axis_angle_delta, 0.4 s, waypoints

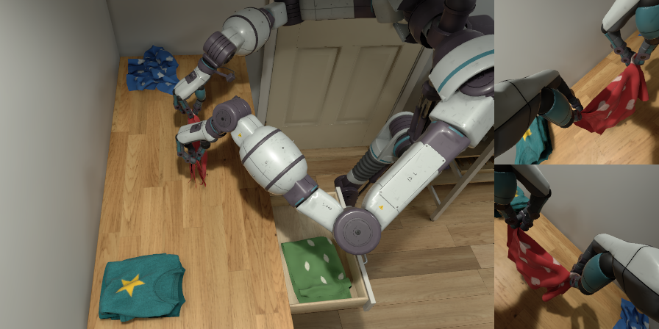R 752 -104 1027, 1 0 -100, 96 29 0, 0, tips 22 43 153, 31 60 154, 7 62 153. L 744 89 1026, 1 0 -100, -98 21 -1, 0, tips 19 -48 153, 30 -64 155, 4 -59 154. Base. Camera 719 898 2019, -11 -60 -79, -99 11 5

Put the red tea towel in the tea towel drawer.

right position: -3.2 15.4 -0.1; rotation: 0.01 0.06 -1.00 1.5; thumb: 0.4 3.5 -1.5; index: -0.3 -2.2 -1.1; middle: 0.0 -0.8 -0.4
left position: -2.7 15.3 0.0; rotation: 0.08 0.09 -0.99 1.5; thumb: 0.6 -3.3 -1.5; index: -0.1 2.6 -1.2; middle: 0.4 0.9 -0.5
base: 0.0 0.0 0.0
